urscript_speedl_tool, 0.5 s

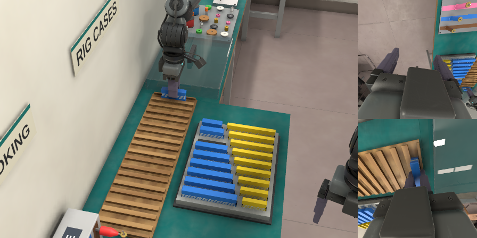R -8 913 1209, 0 100 0, 22 0 97, 17. L 320 725 546, 0 100 0, -88 0 48, 94. Base. Camera 953, 1 65 76, 100 -1 0

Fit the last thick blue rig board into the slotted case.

speedl(in_tool([-0.003, -0.004, -0.064, 0.00, 0.00, 0.00]), a=5) # right
rq_move(255) # right
speedl(in_tool([0.000, 0.000, 0.000, 0.00, 0.00, 0.00]), a=5) # left
rq_move(0) # left
set_base([0.000, 0.000, 0.000])
